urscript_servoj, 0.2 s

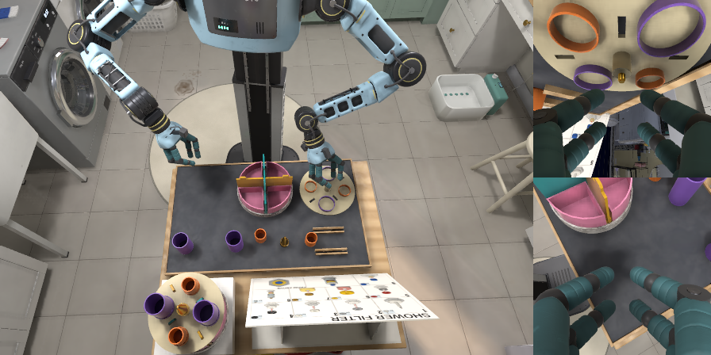R joints 26 59 -49 123 66 -62 67, 401 -130 177, 18 47 -86, 95 -30 3, 14, tips 19 -15 131, 19 15 131, -19 15 131, -19 -15 131. L joints 21 61 -73 124 0 -91 28, 366 314 94, 46 48 -74, -72 70 0, 32, tips 18 24 131, 19 -24 131, -19 -24 131, -19 24 131. Torso joints 882. Base. Camera 886 197 1034, -47 -8 -88, -15 99 -1
servoj([0.4484, 1.0316, -0.8499, 2.1550, 1.1513, -1.0756, 1.1763]) # right
rq_move(224) # right
set_thumb([0.019, -0.015, 0.131]) # right
set_index([0.019, 0.015, 0.131]) # right
set_middle([-0.019, 0.015, 0.131]) # right
set_ring([-0.019, -0.015, 0.131]) # right
servoj([0.3712, 1.0612, -1.2780, 2.1648, -0.0075, -1.5890, 0.4938]) # left
rq_move(182) # left
set_thumb([0.018, 0.024, 0.131]) # left
set_index([0.019, -0.024, 0.131]) # left
set_middle([-0.019, -0.024, 0.131]) # left
set_ring([-0.019, 0.024, 0.131]) # left
set_torso([0.882])
set_base([0.000, 0.000, 0.0000])

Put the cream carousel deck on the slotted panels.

servoj([0.4053, 1.0549, -0.8347, 2.1239, 1.1773, -1.0079, 1.1803]) # right
rq_move(223) # right
servoj([0.3726, 1.0589, -1.2771, 2.1620, -0.0060, -1.5892, 0.4926]) # left
set_index([0.019, -0.024, 0.130]) # left
set_base([0.000, 0.000, -0.0002])
